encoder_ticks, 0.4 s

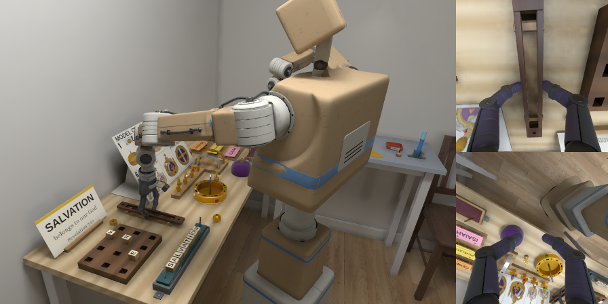R joints 118 41 -122 126 -68 9 30, 323 -281 219, 0 0 -100, -77 63 0, 34, tips 0 -26 146, 0 25 147. L joints 76 16 -110 46 -63 6 57, 474 271 26, 0 0 -100, -38 93 0, 31, tips 0 24 146, 0 -24 146. Torso joints 624. Base. Camera -356 808 725, 59 -69 -42, -75 -66 4
3391,2512,664,3477,1275,2154,2391,34,0,-26,146,0,25,147,2917,2228,793,2575,1330,2116,2691,31,0,24,146,0,-24,146,624,0,0,2048

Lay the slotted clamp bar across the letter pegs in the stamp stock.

3391,2513,664,3478,1275,2153,2391,34,0,-26,146,0,25,147,2947,2256,815,2638,1297,2098,2713,14,0,-3,134,0,16,125,624,0,0,2048
